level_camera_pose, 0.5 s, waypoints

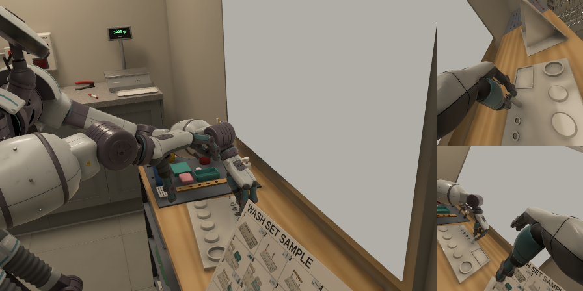R -88 413 887, 34 88 32, 65 -47 60, 119, tips 21 -14 152, 30 130 154, 6 130 155. L 42 677 1171, 2 100 -2, -66 3 75, 0, tips 8 -47 154, 36 -69 155, 9 -55 87. Base. Camera 762, -2 36 93, 100 5 0
R478603472534588532565453560119t500500500i500500500m500500500 L510669543502600498434503575000t500500500i500500500m500500500 B500500500

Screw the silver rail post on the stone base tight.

L511669543502600498434503575010t515510500i486489500m500500499
